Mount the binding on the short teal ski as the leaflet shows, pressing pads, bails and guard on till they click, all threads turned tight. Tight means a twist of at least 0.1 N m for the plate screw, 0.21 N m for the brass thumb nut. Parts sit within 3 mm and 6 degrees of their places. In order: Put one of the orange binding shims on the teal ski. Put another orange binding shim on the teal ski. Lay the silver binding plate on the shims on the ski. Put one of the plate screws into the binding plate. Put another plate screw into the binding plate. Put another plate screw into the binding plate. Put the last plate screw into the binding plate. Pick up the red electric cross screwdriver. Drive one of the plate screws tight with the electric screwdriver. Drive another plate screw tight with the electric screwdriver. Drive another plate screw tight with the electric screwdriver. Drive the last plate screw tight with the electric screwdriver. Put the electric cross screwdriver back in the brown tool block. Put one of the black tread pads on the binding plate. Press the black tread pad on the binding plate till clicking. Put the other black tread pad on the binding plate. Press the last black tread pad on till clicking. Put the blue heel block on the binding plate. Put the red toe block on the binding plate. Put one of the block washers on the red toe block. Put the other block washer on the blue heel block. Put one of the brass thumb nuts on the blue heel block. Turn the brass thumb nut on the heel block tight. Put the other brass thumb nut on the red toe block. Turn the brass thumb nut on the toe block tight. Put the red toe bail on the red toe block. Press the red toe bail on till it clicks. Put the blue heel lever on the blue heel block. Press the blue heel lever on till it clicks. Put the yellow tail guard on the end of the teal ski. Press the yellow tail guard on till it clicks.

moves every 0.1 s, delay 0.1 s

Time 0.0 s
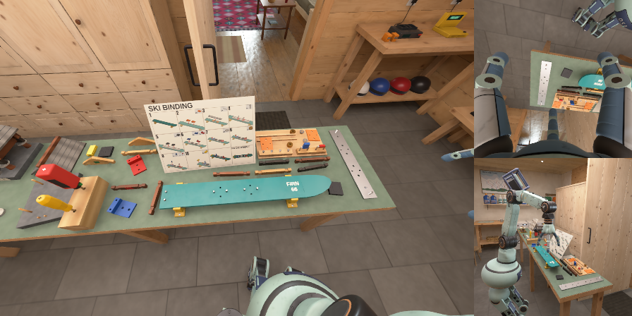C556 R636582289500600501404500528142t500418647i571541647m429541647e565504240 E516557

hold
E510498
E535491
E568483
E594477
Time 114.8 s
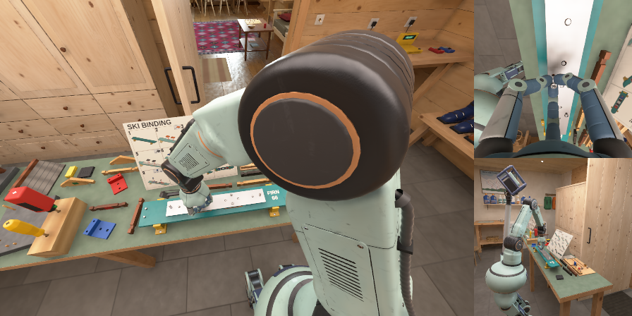C551 R466643312500600499537501593002t500491645i509504645m493504645e517518280 E491552

hold
hold
Rt500502499
hold
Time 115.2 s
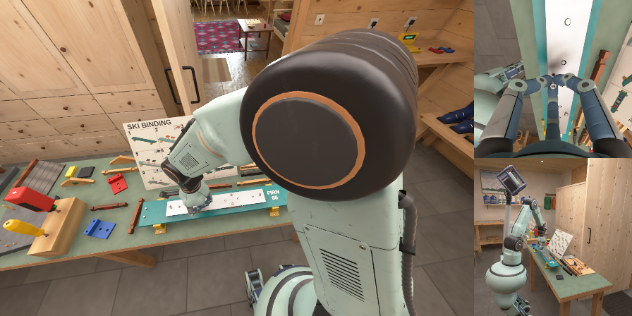C551 R466642312500600499537501593002t500490645i508504645m493504645e518518279 E491552

R500501500
R500502500
R500504500
R500505500
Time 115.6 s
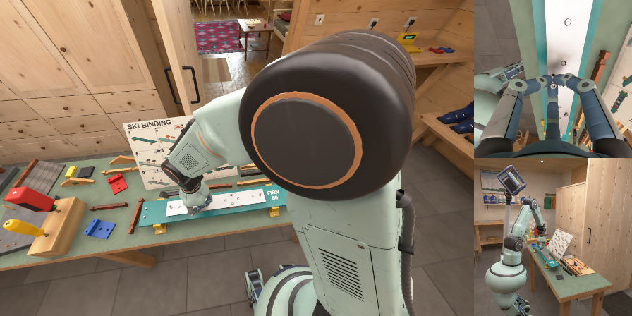C551 R466643312500600499537501593002t500491645i508504645m493504645e517518279 E491552

R500505500
R500505500
R500505500
hold
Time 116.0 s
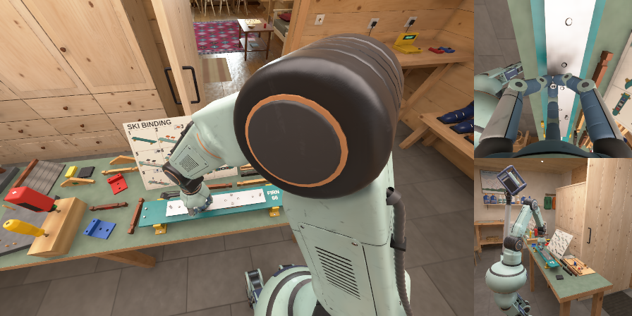C551 R466645312500600499537501593002t500491645i508504645m493504645e516519280 E491552

R500501500
Rt500503499
hold
hold
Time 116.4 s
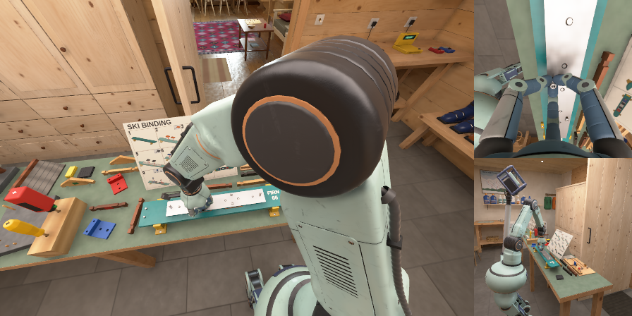C551 R466646312500600499537501593002t500491645i508504645m493504645e516519281 E491552

hold
R500499500m503498499
R500498501
hold
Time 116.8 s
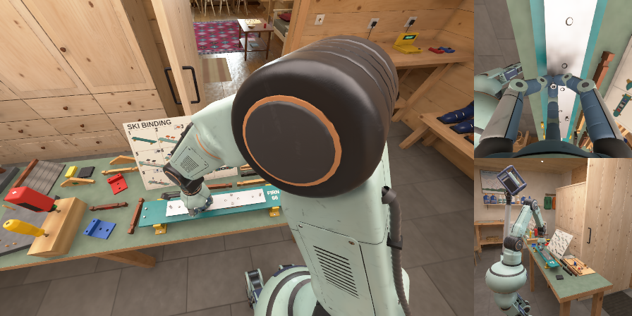C551 R466646312500600499537501593002t500491645i508504645m493504645e516519280 E491552

hold
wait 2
R501500500500500499500
R501501500
hold
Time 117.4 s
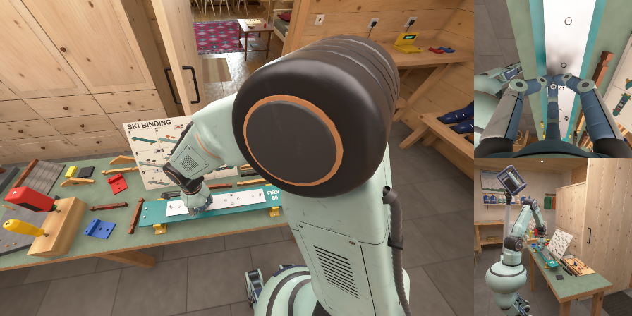C551 R466645313500600499537500593002t500491645i508504645m493504646e516519280 E491552

hold
Ri497498499m503498498
hold
hold
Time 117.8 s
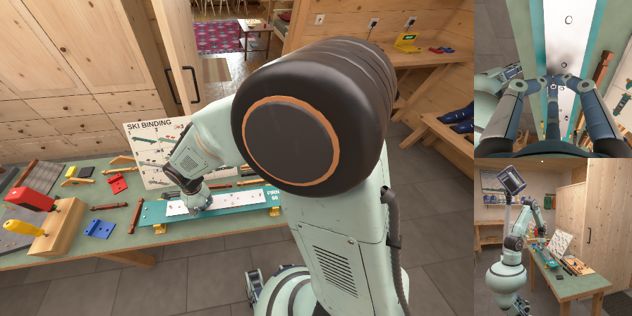C551 R466646313501600499537500593002t500491645i508504645m493504646e516519281 E491552

Rt500502499i498498499m502499499
Rt500501500i499500500m501500500
Rt500498500i501501500m499501500
Rt500496500i503502500m497502500
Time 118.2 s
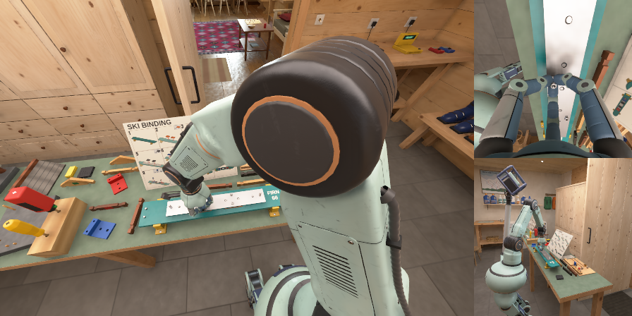C551 R466646313501600499537500593002t500491645i509504646m493504646e516519281 E491552

Rt500494500i505503500m494503500
Rt500494500i505503500m494503500
Rt500496501m495503501
hold
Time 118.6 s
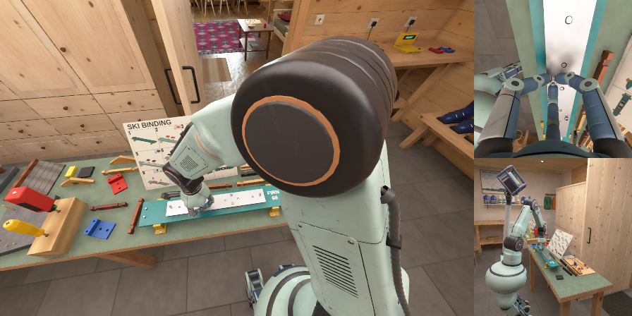C551 R466646313501600499537500593013t500485645i513507646m488507646e516519281 E491552

R500499500t500499501i501501501m498501501
R500498500
R500496500
R500490500
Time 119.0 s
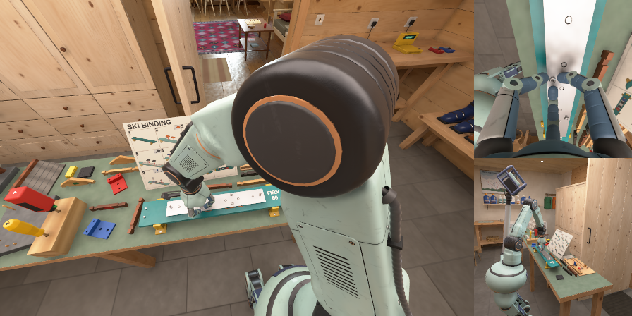C551 R466645313501600499537500593018t500483646i515508647m485509646e516519280 E491552

R500484501500498500500t500494500i505503500m495503500
R502477503500493500500t500482500i515509500m484509500
R504471505500487500500t500476500i521512500m479512500
R506466508500480500500i517510500
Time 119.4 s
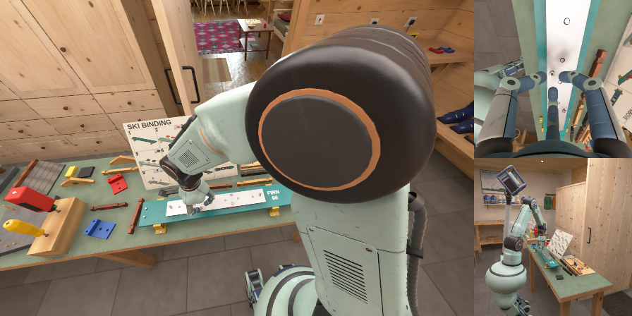C551 R467638313500600500533500594030t500476647i520511647m481511647e520516278 E491552

R507463510500474500500
R508461512500471500500
R509460513500469500500
R509460513500468500500
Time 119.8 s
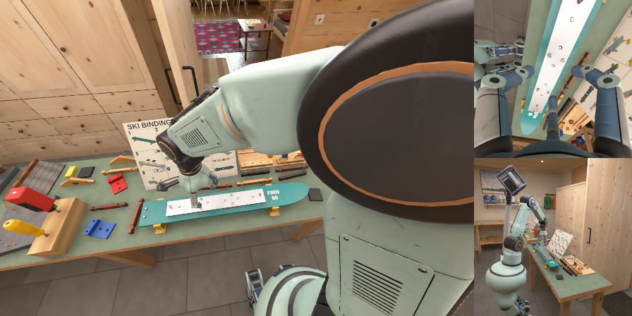C551 R470623317500600500498500600068t500458647i536521647m464521647e528512273 E491552

R509459513500467499500
R508461512500469499500
R508463512500470500500
R507470510500476500500
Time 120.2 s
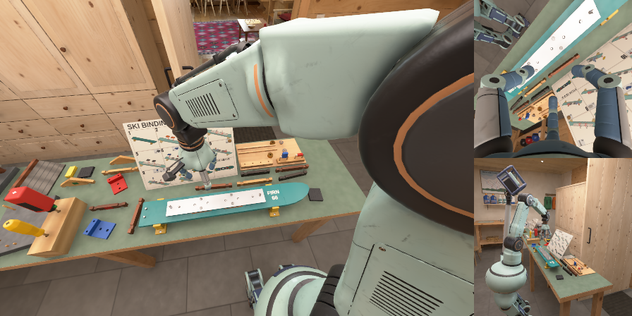C551 R474605323500600500452500587068t500458647i537521647m464521647e534509269 E491552

R505477507500482499500
R503486504500489499500
R501494502500495500500
hold
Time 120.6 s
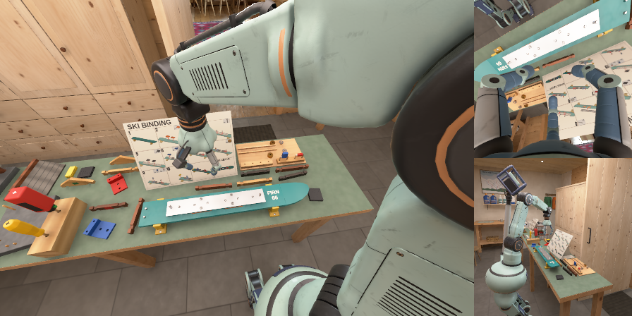C551 R476594326500600500429500570068t500458647i537521647m464521647e537508268 E491552

hold
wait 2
B500502500
B500505500
B500507500
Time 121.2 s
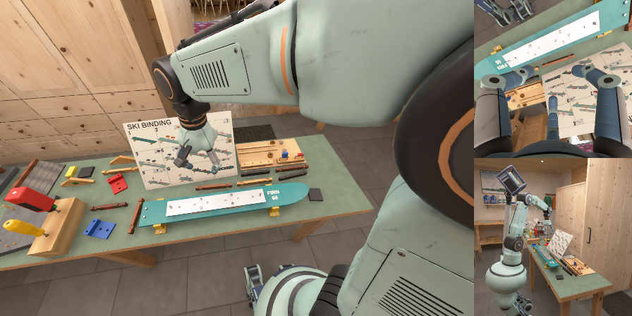C551 R476594326499600500428499570068t500458647i537521647m464521647e537508268 E491552

B500509500
B500512500
B500514500
B500516500
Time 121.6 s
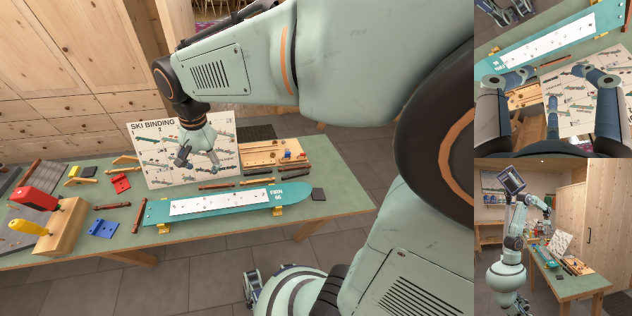C551 R476594326499600500428499570068t500458647i537521647m464521647e536508268 E491552

B500518500
B500520500
B500523499
B500524499
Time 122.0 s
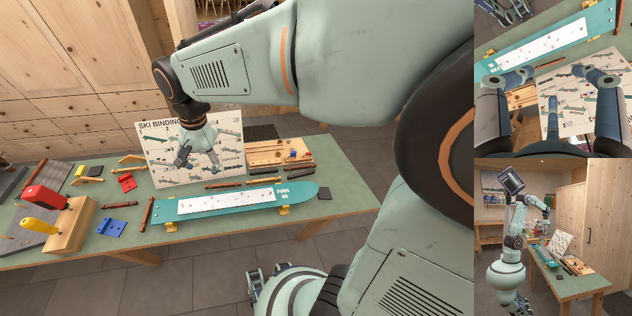C551 R476594326499600500428499570068t500458647i537521647m464521647e537508268 E491552

B500526500
B500528500
B500530500
B500531500
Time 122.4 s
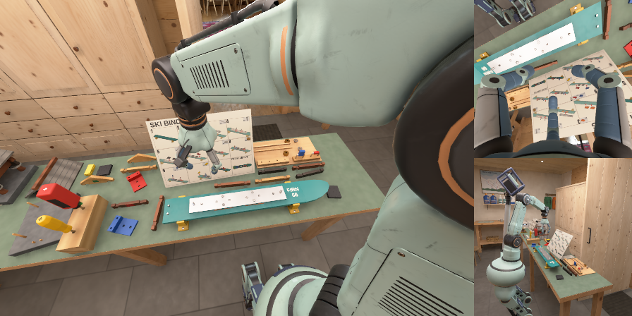C551 R476594326499600500428499570068t500458647i537521647m464521647e537508268 E491552

B501533500
B501534500
B500536499
B500537499
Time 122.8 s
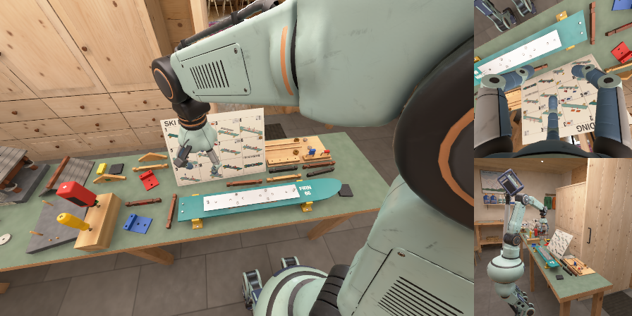C551 R476594326499600500428499570068t500458647i537521647m464521647e537508268 E491552

B500537500
B500538500
B500539500
B500540500
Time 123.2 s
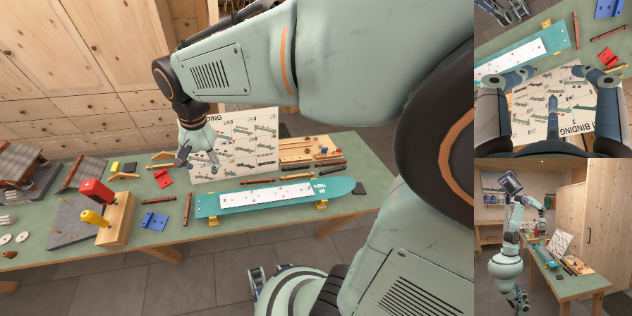C551 R476594326499600500428499570068t500458647i537521647m464521647e537508268 E491552

B500540500
B500540499
B500541499
B500541500
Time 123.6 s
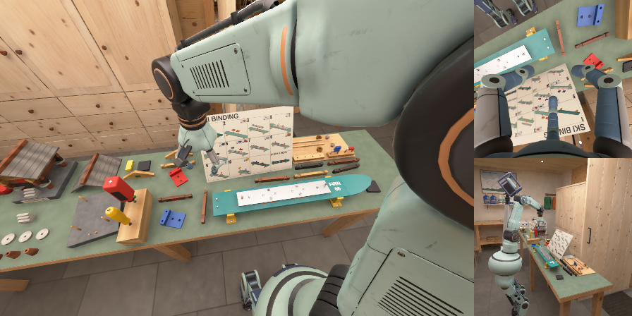C551 R476594326500600500428499570068t500458647i537521647m464521647e537508268 E491552

B501541500
B501540500
B500540499
B500539499
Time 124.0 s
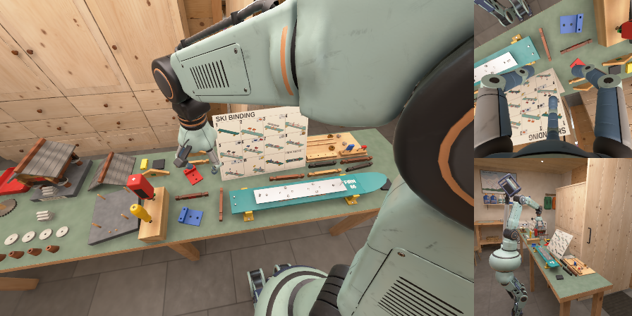C551 R476594326500600500428499570068t500458647i537521647m464521647e537508268 E491552

B500539500
B500538500
B500538500
B500536500
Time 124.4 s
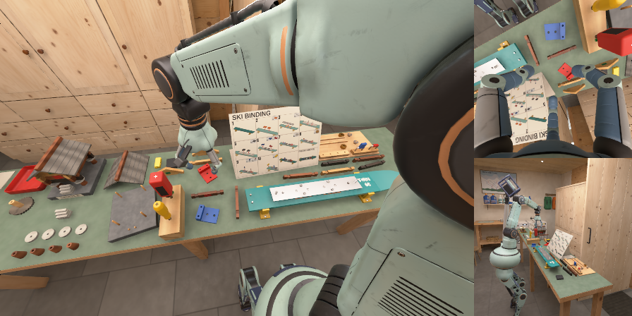C551 R476594326500600500428499570068t500458647i537521647m464521647e537508268 E491552

B500535500
B500534499
B500532499
B500530500
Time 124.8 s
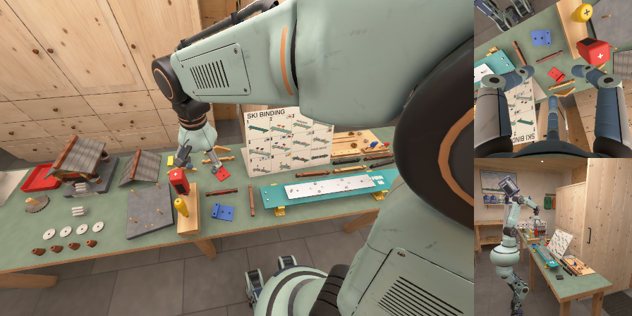C551 R476594326500600500428499570068t500458647i537521647m464521647e537508268 E491552

B500529500
B500527500
B501526500
B501524500
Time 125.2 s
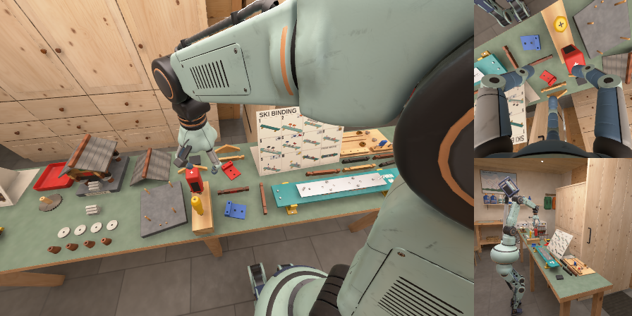C551 R476594326500600500428499570068t500458647i537521647m464521647e537508268 E491552

B500522500
B500519500
B500517500
B500515499
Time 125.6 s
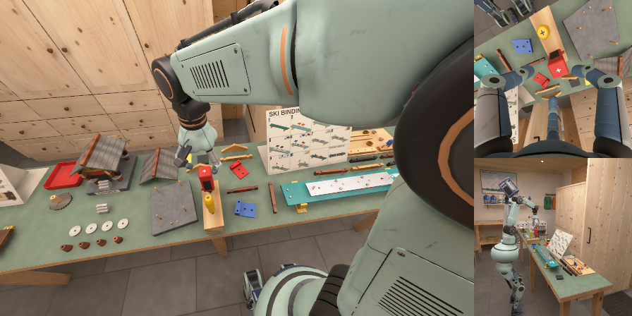C551 R476594326500600500428500570068t500458647i537521647m464521647e537508268 E491552

B500513499
B500511500
B500509500
B500507500
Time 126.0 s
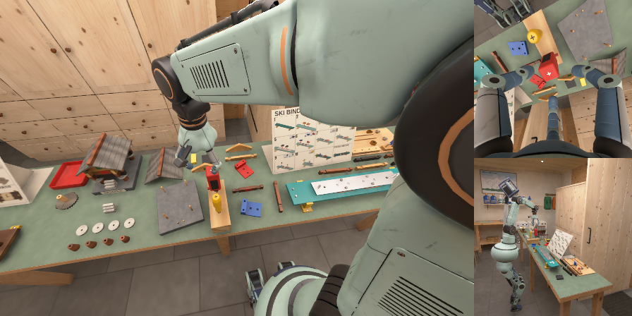C551 R476594326500600500428500570068t500458647i537521647m464521647e537508268 E491552

hold
hold
hold
hold
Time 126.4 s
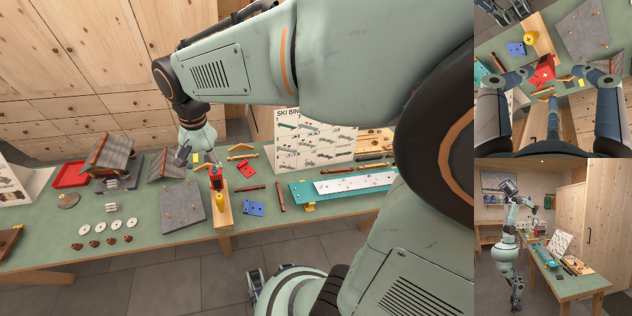C551 R476594326500600500428500570068t500458647i537521647m464521647e537508268 E491552

hold
hold
hold
hold
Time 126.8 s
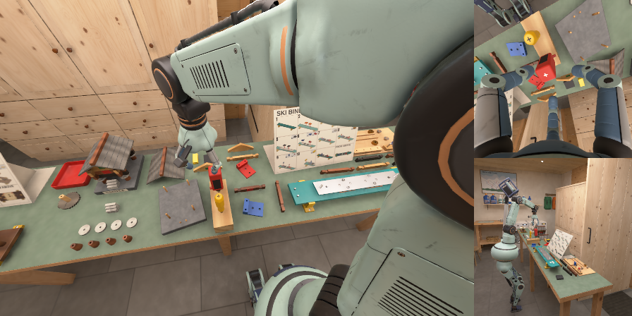C551 R476594326500600500428499570068t500458647i537521647m464521647e537508268 E491552

R501501501500498500500
R502503501500494500500
R505508503500486500500
R509513506500479500500
R510517507500475499500
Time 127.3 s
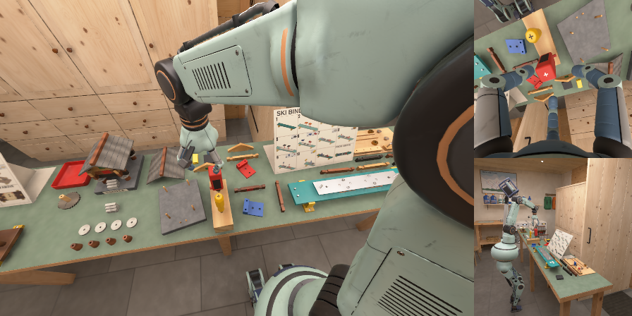C551 R477596327499600500421499562068t500458647i537521647m464521647e537508268 E491552

R509519506500475499500
R507522504500482500500
R504524502500491500500
R502531501
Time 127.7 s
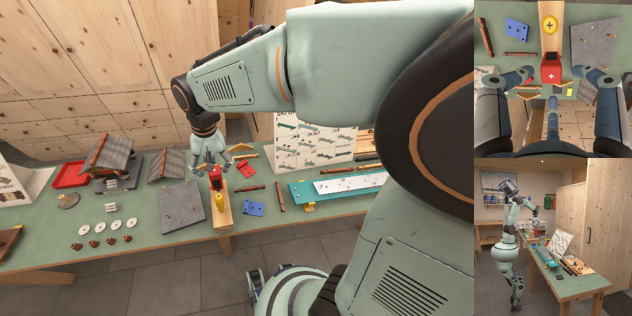C551 R481604329500600500405500533068t500458647i537521647m464521647e536509270 E491552

R500536500500499500500
R500538500
R500538499
R500530499
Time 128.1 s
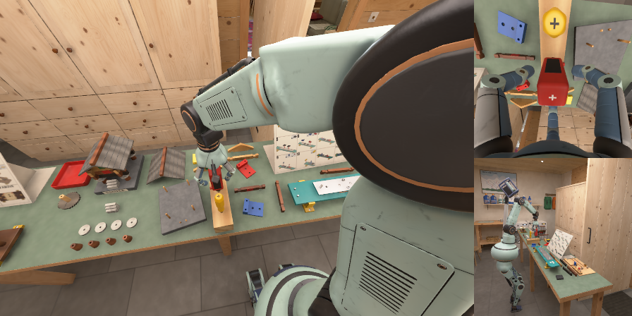C551 R481619330500600500404500530068t500458647i537521647m464521647e532511275 E491552

R500521500
R501513500
R500506500t500505500i495497500m504497500
hold
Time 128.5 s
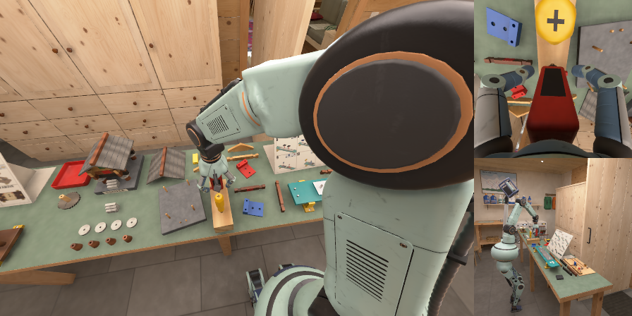C551 R481629329500600500405500530068t500458647i537521647m464521647e529514279 E491552

Rt500505500m504497500
Rt500505500i495497500m505498500
Rt500505500i495497500m505498500
Rt500505500i495497500m505498500
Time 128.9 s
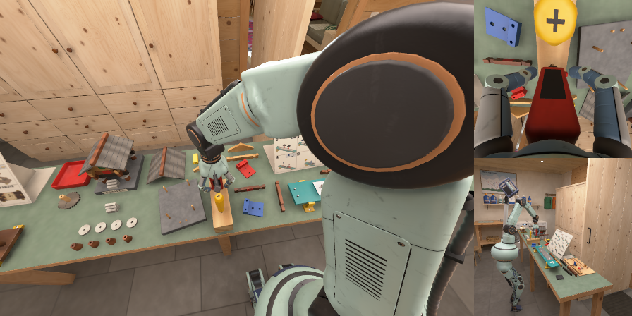C551 R481630329500600500405500530057t500464647i532518647m468518647e529514279 E491552

Rt500505500i495497500m504497500
Rt500502500i495497500m504497500
Rt500499500i499500500m504497500
Rt500499500m505498500
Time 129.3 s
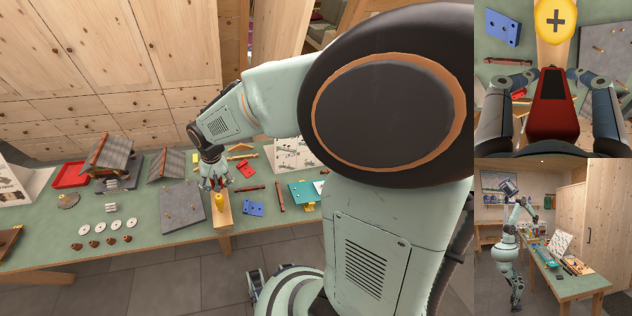C551 R481630329500600500405500530047t500468647i527516647m473515647e529514279 E491552

Rt500510497i487492495m510494496
Rt500529488i466480480m531483481
Rt500542476i453472460m544475461
Rt500544471i451471452m547473454
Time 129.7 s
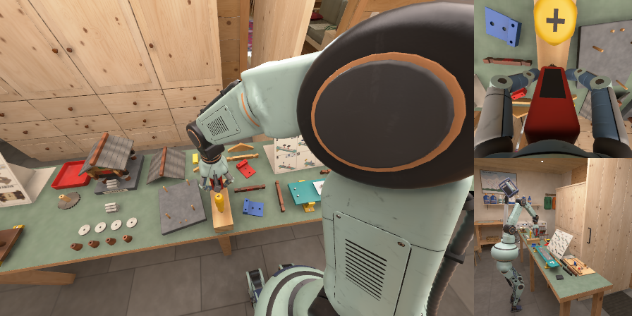C551 R481630329500600500405500530042t500469646i525515647m477513646e529514279 E491552

Ri452470453m545474456
Rt500542472
Rt500541473
Rm545474457
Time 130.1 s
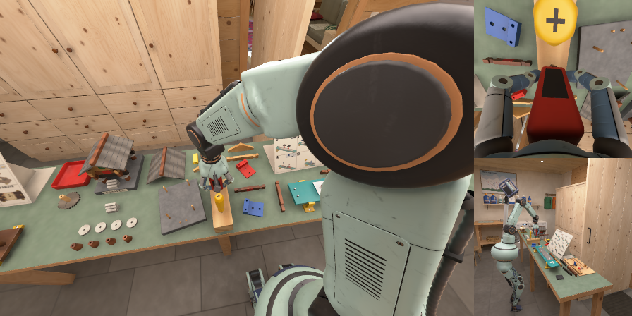C551 R481630329500600500405500530039t500472645i523517646m478513645e529514279 E491552

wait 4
R500498500
hold
Ri453468453
hold
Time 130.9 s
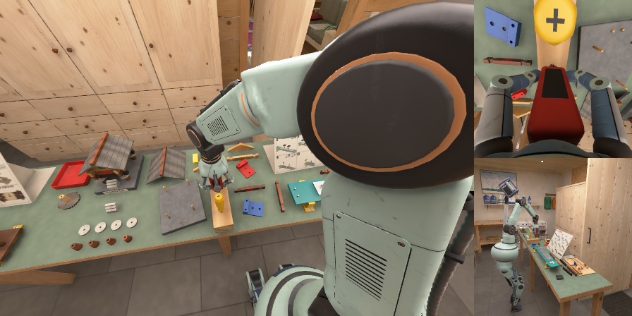C551 R481630329500600500405500530039t500472645i523517646m478513645e529514279 E491552

hold
R500496500
R500490500
R500478500
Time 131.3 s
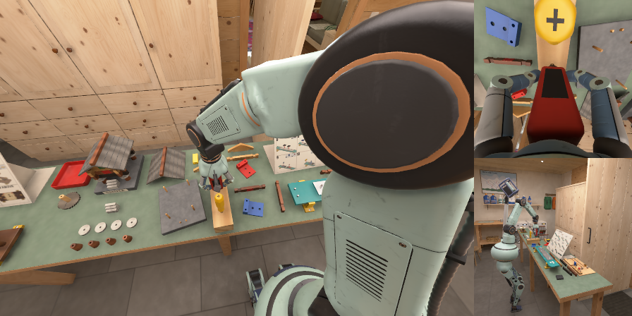C551 R481629329500600500405500530039t500472645i524516646m478513645e529514279 E491552

R501465500
R501459500
R500460500
R501471500
